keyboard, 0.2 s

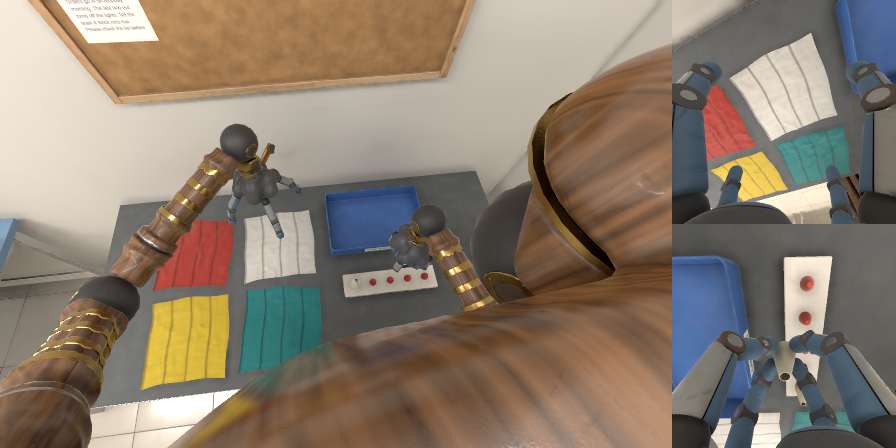R 226 916 316, 0 100 1, -64 1 -77, 26, tips 0 -23 179, 24 0 179, 0 23 180, -22 0 179. L -217 794 447, 0 100 0, 89 0 46, 195, tips 0 110 179, 110 0 179, 0 -110 179, -110 0 179. Base. Head -28 64. Camera 1860, 0 90 43, 100 0 0

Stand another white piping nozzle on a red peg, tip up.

R> a33 s18 x15
